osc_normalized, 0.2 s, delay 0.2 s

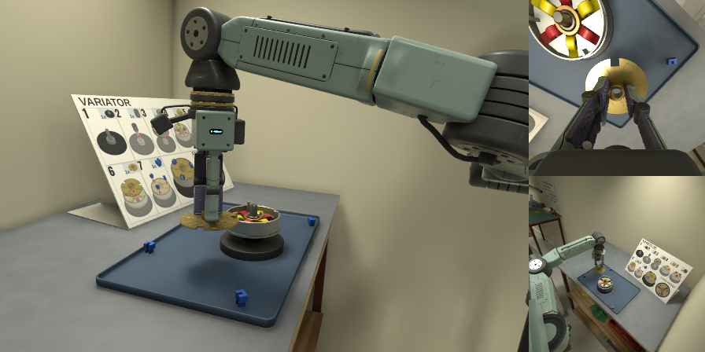R 603 390 109, 1 0 -100, -77 64 0, 23. Base. Camera 263 764 273, 53 -82 -22, -83 -55 5

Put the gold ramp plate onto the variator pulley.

[-0.015, -0.258, 0.012, -0.001, 0.001, -0.372, 0.79, 0.000, 0.000, 0.000]
